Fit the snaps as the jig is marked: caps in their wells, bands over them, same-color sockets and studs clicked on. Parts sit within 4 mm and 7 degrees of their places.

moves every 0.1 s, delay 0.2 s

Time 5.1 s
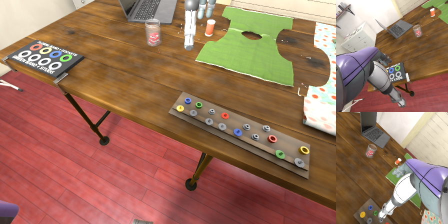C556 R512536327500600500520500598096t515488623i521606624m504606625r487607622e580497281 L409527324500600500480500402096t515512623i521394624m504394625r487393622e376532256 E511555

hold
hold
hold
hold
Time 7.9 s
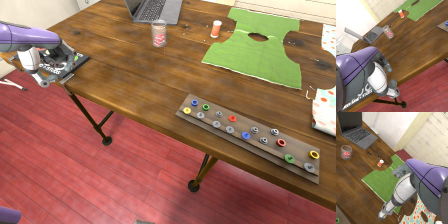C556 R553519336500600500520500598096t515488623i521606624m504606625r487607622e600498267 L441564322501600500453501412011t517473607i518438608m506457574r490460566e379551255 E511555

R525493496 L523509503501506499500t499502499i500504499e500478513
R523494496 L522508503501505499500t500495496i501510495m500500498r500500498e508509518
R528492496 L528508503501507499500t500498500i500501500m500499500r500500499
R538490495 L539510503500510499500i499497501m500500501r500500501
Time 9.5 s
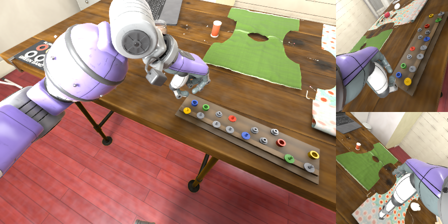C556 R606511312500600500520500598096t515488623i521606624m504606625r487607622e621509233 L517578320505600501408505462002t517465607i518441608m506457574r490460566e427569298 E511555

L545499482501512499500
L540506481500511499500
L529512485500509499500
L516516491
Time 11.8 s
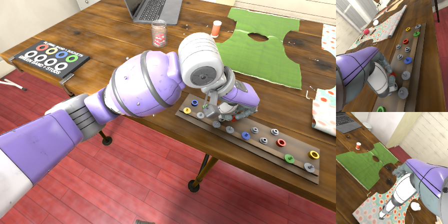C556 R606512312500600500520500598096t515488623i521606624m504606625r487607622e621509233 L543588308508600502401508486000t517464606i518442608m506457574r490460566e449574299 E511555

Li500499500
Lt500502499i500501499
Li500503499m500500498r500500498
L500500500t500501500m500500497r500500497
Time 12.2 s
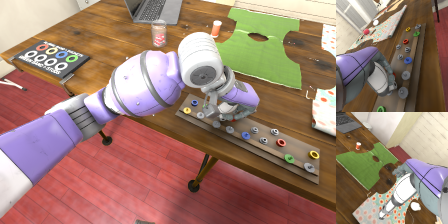C556 R606512312500600500520500598096t515488623i521606624m504606625r487607622e621509233 L543588308508600502401508486000t517461606i519444608m506457574r490460566e449574299 E511555

L500497500
L500491500m500500498r500499498
L498485501500499500500t500498499
L488480506500496500500i500502499m500500498
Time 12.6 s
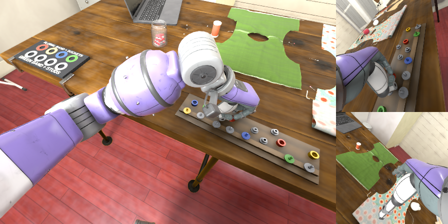C556 R606512312500600500520500598096t515488623i521606624m504606625r487607622e621509233 L543588308507600502401507486000t517463606i519446608m507457572r490460564e449574299 E511555

L476477511500493500500r500500499
L465481517500489500500
L458489521499487500500
L454495523499486500500
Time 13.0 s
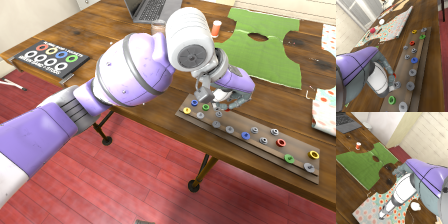C556 R606512312500600500520500598096t515488623i521606624m504606625r487607622e621509233 L536578311508600502403508478000t517463606i519446608m507457570r490459562e446571301 E511555

L453498523500486501500
L453500523500486501500
L453500523500485500500
L453501523500485500500
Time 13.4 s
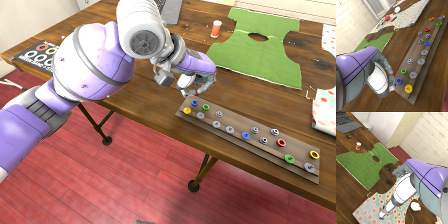C556 R606512312500600500520500598096t515488623i521606624m504606625r487607622e621509233 L516576321507600503410507458000t517463606i519446608m507457569r490459562e431569299 E511555

L454501523500486501500
L453500524500486501500
L452500523500485500500e466488483
L453500523500485500500
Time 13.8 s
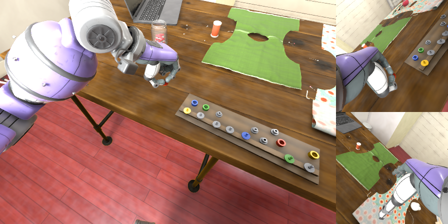C556 R606512312500600500520500598096t515488623i521606624m504606625r487607622e621509233 L498577330506600504419507441000t517463606i519446608m507457569r490459562e415567292 E511555

L454500523500486500500
L453500523500486501500
L452500523500485501500
L453500523500485500500
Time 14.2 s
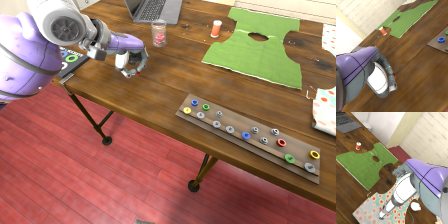C556 R606511312500600500520500598096t515488623i521606624m504606625r487607622e621509233 L475576341505600505436507424000t517463606i519446608m507457569r490459562e401562285 E511555

L453500524500485500500
L454500523500486501500
L454500523501486501500
L454501523501486500500
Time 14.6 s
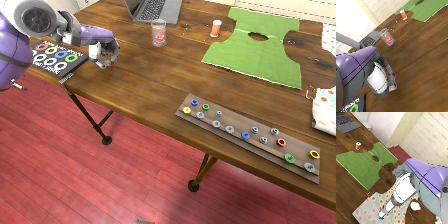C556 R606511312500600500520500598096t515488623i521606624m504606625r487607622e621509233 L454576352503600506455507411000t517463606i519446608m507457569r490459562e393557278 E511555

L452500523500485500500
L453500523500485501500
L454500523501486501500
L453500523501485500500
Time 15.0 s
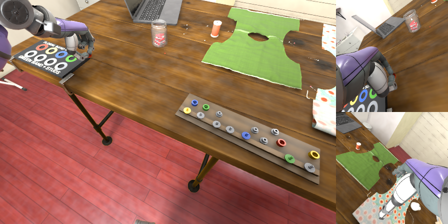C556 R606511312500600500520500598096t515488623i521606624m504606625r487607622e621509233 L434576362502600506475507403000t517463606i519446608m507457569r490459562e389554275 E511555

L454500523500485500500
L454500523500486501500
L454500523500486501500
L453500523500485501500
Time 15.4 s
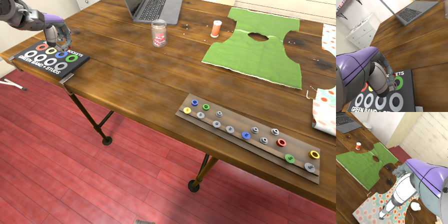C556 R606511312500600500520500598096t515488623i521606624m504606625r487607622e621509233 L413576372501600507497507400000t517463606i519446608m507457569r490459562e389552276 E511555

L454501523500486501500
L454503524501486501500
L457506523501486501500
L463512519501488501500
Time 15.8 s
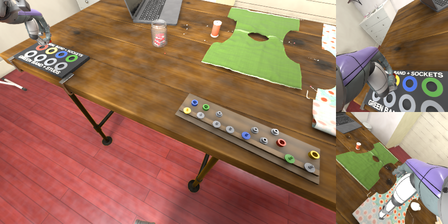C556 R606511312500600500520500598096t515488623i521606624m504606625r487607622e621509233 L392577382499600506518506402000t517463606i519446608m507457569r490459562e393551282 E511555

L473517514501491501500
L486517508500495501500
L496513503
L501507501
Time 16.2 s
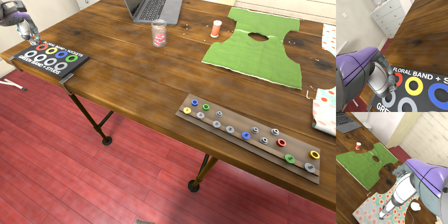C556 R606511312500600500520500598096t515488623i521606624m504606625r487607622e621509233 L378582389498600506533507406000t517463606i519446608m507457569r490459562e399549290 E511555

hold
hold
hold
hold
L500502499
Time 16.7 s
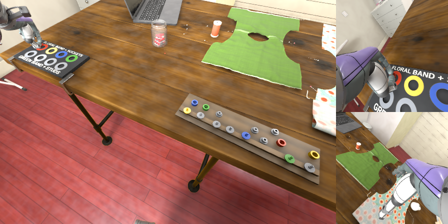C556 R606511312500600500520500598096t515488623i521606624m504606625r487607622e621509233 L378585389497600506534507406000t517463606i519446608m507457569r490459562e400550291 E511555

L501505498
L501505499
L500503500i500501500
Lt500499500
Lt500501500i500499500
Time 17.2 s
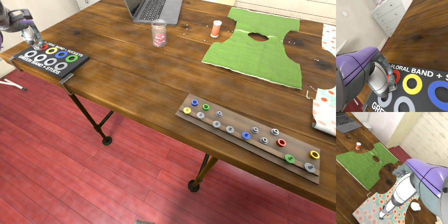C556 R606511312500600500520500598096t515488623i521606624m504606625r487607622e621509233 L378586389497600507534507406000t517463606i519446608m507457569r490459562e400551290 E511555

Lt500502500i500498500
Lt500503500i500497500
Lt500504500i499495500m500500501r500500501
Lt500502500m500500502r500501502
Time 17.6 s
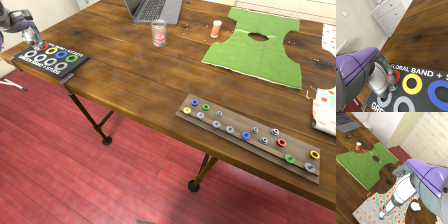C556 R606511312500600500520500598096t515488623i521606624m504606625r487607622e621509233 L378587389497600507534507406000t517464606i519446608m507457569r490459562e400551290 E511555

Lr500501503
L501499500t500499501m500500502r500501503
L501494500m500500502r500500502
L502487499m500500502
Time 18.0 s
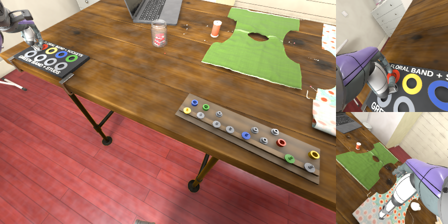C556 R606511312500600500520500598096t515488623i521606624m504606625r487607622e621509233 L378587389497600506534507406003t517467606i518441608m507457571r490460563e400551290 E511555

L511480494501503500500m500500502
L523477487500506500500e485497485
L534483480500509500500
L541491476500510499500
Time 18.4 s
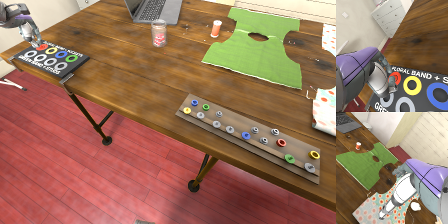C556 R606511312500600500520500598096t515488623i521606624m504606625r487607622e621509233 L379583388497600507533507406003t517466607i518440608m507457573r490460566e398550289 E511555

L546496475499511499500
L546498475499512499500
L546500474499512499500
L546500474500512499500
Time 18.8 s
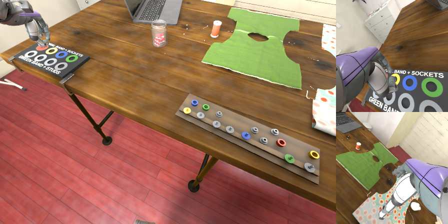C556 R606511312500600500520500598096t515488623i521606624m504606625r487607622e621509233 L397576378498600508518508402003t517466607i518440608m507457574r490460566e391551280 E511555

L546500474500512499500
L547501474499512500500
L546501475499511500500
L547500474499512499500
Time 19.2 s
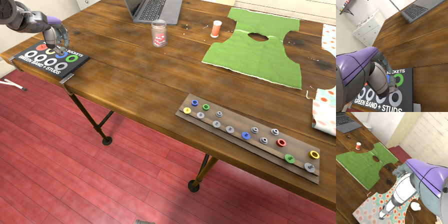C556 R606511312500600500520500598096t515488623i521606624m504606625r487607622e621509233 L417576367499600508500508400003t517466607i518440608m507457574r490460566e387552274 E511555

L546500474499512499500
L545500475500511499500e504504503
L546500475500511499500e506506506
L546500475499512500500
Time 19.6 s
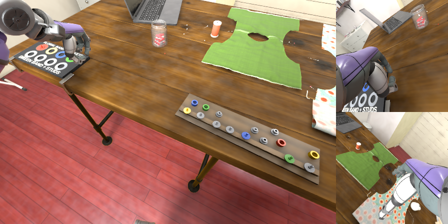C556 R606511312500600500520500598096t515488623i521606624m504606625r487607622e621509233 L435576357500600507485507401003t517466607i518440608m507457574r490460566e388554273 E511555

L546501475499512500500
L546500475500512499500
L545500475500511499500
L545500475500511500500
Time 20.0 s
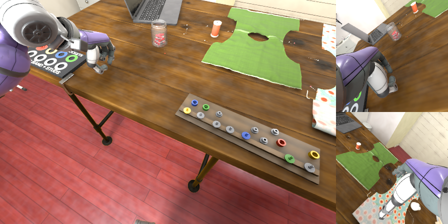C556 R606511312500600500520500598096t515488623i521606624m504606625r487607622e621509233 L457576345502600507467507406003t517466607i518440608m507457574r490460566e392557277 E511555

L547500474499512500500
L545500475499512500500
L545500476500511500500
L546500475500511499500
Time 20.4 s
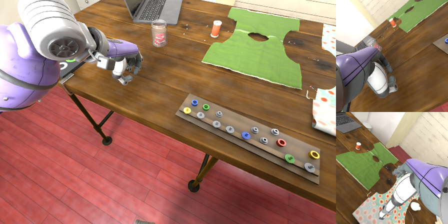C556 R606511312500600500520500598096t515488623i521606624m504606625r487607622e621509233 L478576334503600507451507413003t517466607i518440608m507457574r490460566e401564284 E511555

L546501474500512499500
L545502475500512500500
L541506477500510500500
L536510481499509500500
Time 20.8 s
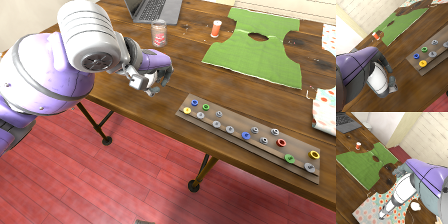C556 R606511312500600500520500598096t515488623i521606624m504606625r487607622e621509233 L497577323505600506437508423003t517466607i518440608m507457574r490460566e415569292 E511555

L522512488499506500500
L510512494
L503509498500501499500
hold
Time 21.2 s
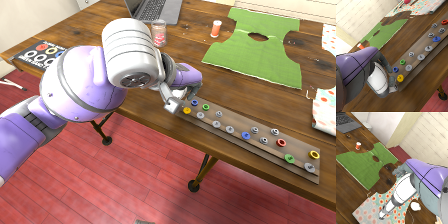C556 R606511312500600500520500598096t515488623i521606624m504606625r487607622e621509233 L511579315505600505428507431003t517466607i518440608m507457574r490460566e428573295 E511555

hold
hold
L500502498
L500504497
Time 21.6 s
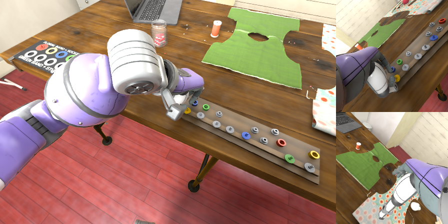C556 R606511312500600500520500598096t515488623i521606624m504606625r487607622e621509233 L513582314505600505427507432003t517466607i518440608m507457574r490460566e427574294 E511555

L500506498
L500508499
L500507499
L500505500
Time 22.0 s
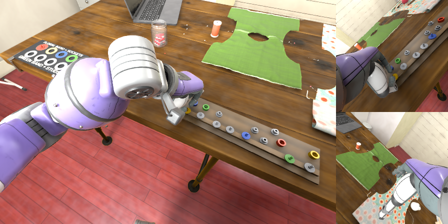C556 R606511312500600500520500598096t515488623i521606624m504606625r487607622e621509233 L513584313505600505427507432003t517466607i518440608m507457574r490460566e427575293 E511555

L500503500
hold
hold
Lt500498500i500503500
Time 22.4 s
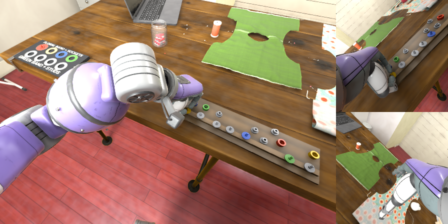C556 R606511312500600500520500598096t515488623i521606624m504606625r487607622e621509233 L513586313506600505427507432002t517466607i518440608m507457574r490460566e426576292 E511555

Lt501496500i501505500
Li501505500
Li500505500
Li500500499
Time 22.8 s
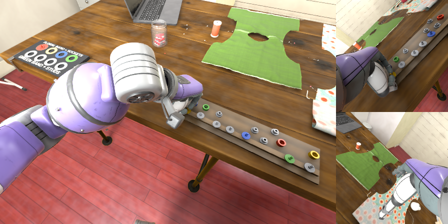C556 R606511312500600500520500598096t515488623i521606624m504606625r487607622e621509233 L513586313506600505427507432000t517463606i519443608m507457574r490460566e426576292 E511555

Lt500502499i500502499
Lm500499498r500500498
L500499500t500500499i501503499m500500497
L500496501r500500497
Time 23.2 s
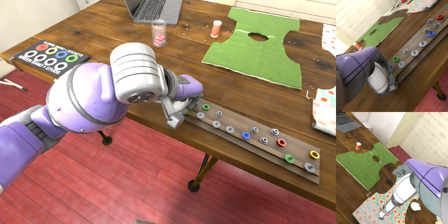C556 R606511312500600500520500598096t515488623i521606624m504606625r487607622e621509233 L513586313506600505427507432000t518463606i519445608m507457574r490460566e426576292 E511555

L500491501i500501500m500500498r500499498e502493506
L497486502
L486482508500498500500
L474481515500496501500
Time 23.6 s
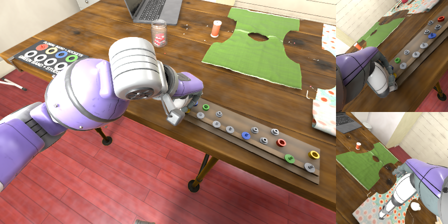C556 R606511312500600500520500598096t515488623i521606624m504606625r487607622e621509233 L513584313505600505427507432000t518464606i519446608m507457571r490459563e427575293 E511555

L463485521500495501500
L456491525500495500500
L453497526500494500500
L454500526500494500500
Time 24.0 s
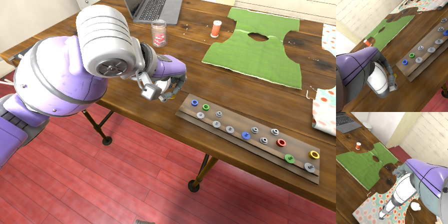C556 R606511312500600500520500598096t515488623i521606624m504606625r487607622e621509233 L500577321504600505431507428000t518463606i519446608m507456570r490459562e419570293 E511555

L454500527500494500500
L454500527500494500500
L454500526500494500500
L453500526500494500500
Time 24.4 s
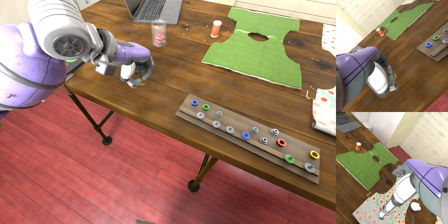C556 R606511312500600500520500598096t515488623i521606624m504606625r487607622e621509233 L480576332504600505437507422000t518463606i519446608m507456570r490459562e402564285 E511555

L454500526500494500500
L455501526501494501500
L454500527501494501500
L454500526500494500500
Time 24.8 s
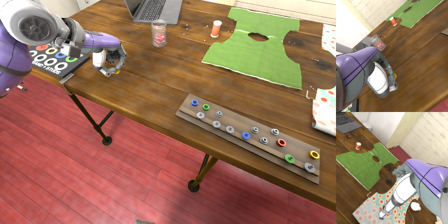C556 R606511312500600500520500598096t515488623i521606624m504606625r487607622e621509233 L460576344504600506444507417000t518463606i519446608m507456570r490459562e392557277 E511555

L454500526500494500500
L455500526500494500500
L454500527500494500500
L454500527500494500500
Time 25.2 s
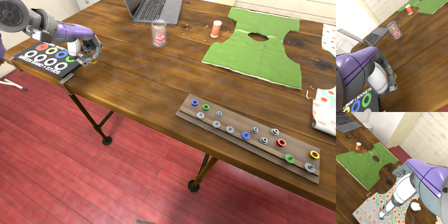C556 R606511312500600500520500598096t515488623i521606624m504606625r487607622e621509233 L440576355503600506452507413000t518463606i519446608m507456570r490459562e387552272 E511555

L455500526500494501500
L454500526501494501500
L454501526501494501500
L454501527500494501500
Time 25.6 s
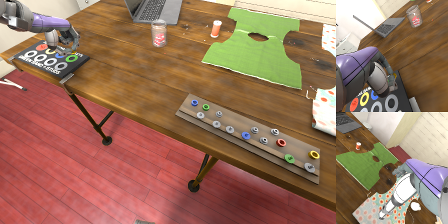C556 R606511312500600500520500598096t515488623i521606624m504606625r487607622e621509233 L422576365503600506459507409000t518463606i519446608m507456570r490459562e387551274 E511555

L454503527500494501500
L457507525501494501500
L465514520501495501500
L475519515500497501500
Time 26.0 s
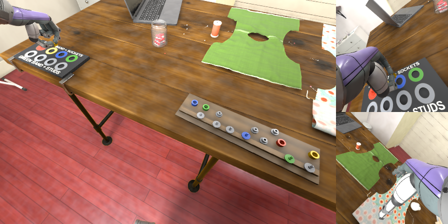C556 R606511312500600500520500598096t515488623i521606624m504606625r487607622e621509233 L399577378503600506468507406000t518463606i519446608m507456570r490459562e392550281 E511555

L486519509500498501500
L496514504
L500508500
hold
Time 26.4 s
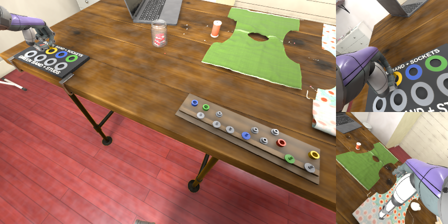C556 R606511312500600500520500598096t515488623i521606624m504606625r487607622e621509233 L390585383502600506472507404000t518463606i519446608m507456570r490459562e397549288 E511555

L500500500t500499500i501502499m500500499
hold
hold
L500501500
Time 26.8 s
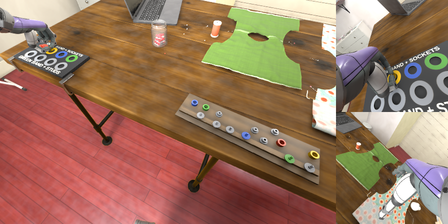C556 R606511312500600500520500598096t515488623i521606624m504606625r487607622e621509233 L390586384502600507472507404000t518464606i519447608m507456570r490459562e397550287 E511555

L499502499
L499503499
L500503500
Li500501500
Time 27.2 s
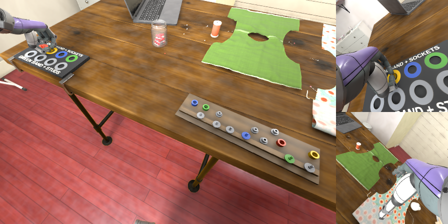C556 R606511312500600500520500598096t515488623i521606624m504606625r487607622e621509233 L390586383501600507472507404000t518464606i520447608m507456569r490459562e397550287 E511555

Lt500501500i500499500
Lt500502500i500498500
Lt500503500i500497500
Lt500503500i500497500
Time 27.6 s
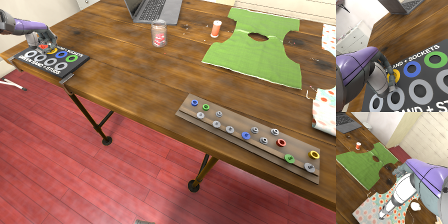C556 R606511312500600500520500598096t515488623i521606624m504606625r487607622e621509233 L390587383501600507472507404000t518464606i520446608m507456569r490459562e397551287 E511555

Li499495500m500500502r500500502
Lt500500501m500500503r500501503
L500499500t500498500i499498500m499500504r500501503
L500493500
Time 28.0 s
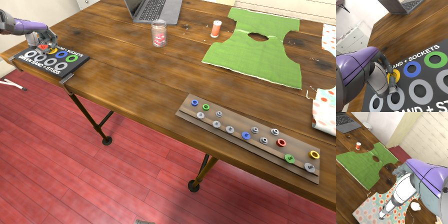C556 R606511312500600500520500598096t515488623i521606624m504606625r487607622e621509233 L390587383501600507472507404003t518467606i519442608m507456570r490459563e397551287 E511555

L502486499t500499500r500500501
L512480493500502500500m500500501
L524477486500504500500e486496485
L535483480500506500500
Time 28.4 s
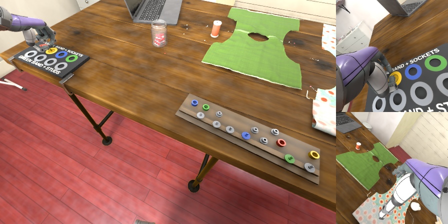C556 R606511312500600500520500598096t515488623i521606624m504606625r487607622e621509233 L391583383502600507472507404002t518465606i518440608m506457574r490460566e397550287 E511555

L543491476500507499500
L547497474499507499500
L547499474499507499500
L547500473500508499500
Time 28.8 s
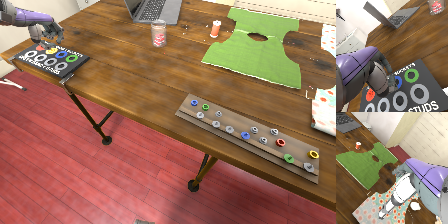C556 R606512312500600500520500598096t515488623i521606624m504606625r487607622e621509233 L404577375502600507465507407002t518465607i518440608m506457574r490460566e390550279 E511555

L546500474500508499500
L546500474499507499500
L547501474499507499500
L547500475500508499500
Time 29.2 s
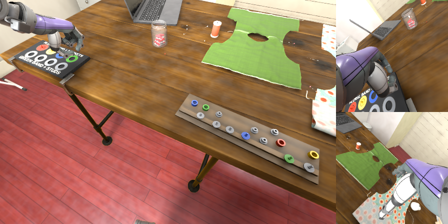C556 R606512312500600500520500598096t515488623i521606624m504606625r487607622e621509233 L424576364502600507455507411002t518465607i518440608m506457574r490460566e387551273 E511555

L547500474500508499500
L547500474500508500500
L546500474499507500500
L547500475499507499500
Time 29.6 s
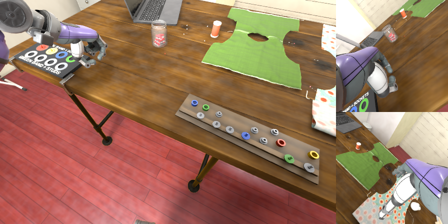C556 R606512312500600500520500598096t515488623i521606624m504606625r487607622e621509233 L447577351504600506444507417002t518465607i518440608m506457574r490460566e387553273 E511555

L546500475500507499500
L547500474500508500500
L546500474500508500500
L547500474500508500500
